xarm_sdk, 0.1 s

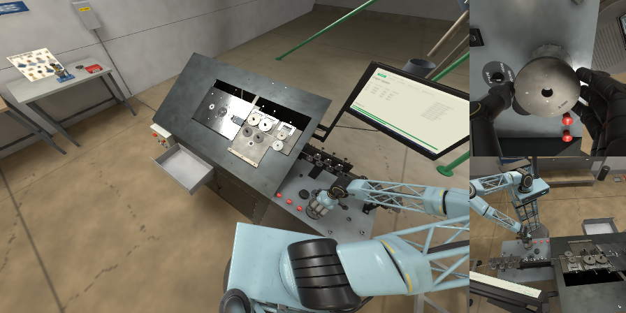R 455 -253 958, 3 0 -100, -82 57 -3, 98, tips 0 -62 176, 30 51 178, 0 59 178, -30 51 178. Base. Camera 14 215 1939, 60 10 -80, 16 -99 0
arm.set_servo_cartesian([454.8, -253.0, 958.1, -178.4, 0.9, -124.9])
arm.set_gripper_position(546)
arm.move_thumb(0.0, -62.1, 175.8)
arm.move_index(30.3, 50.8, 178.1)
arm.move_middle(0.0, 59.0, 177.9)
arm.move_ring(-30.3, 50.9, 178.3)
base.move(0.0, 0.0, 0.0)

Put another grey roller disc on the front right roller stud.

arm.set_servo_cartesian([477.3, -223.4, 998.0, -173.1, 4.2, -128.2])
arm.set_gripper_position(462)
arm.move_thumb(0.0, -37.8, 174.1)
arm.move_index(30.3, 36.6, 177.0)
arm.move_middle(0.0, 43.9, 177.1)
arm.move_ring(-30.3, 36.9, 176.4)
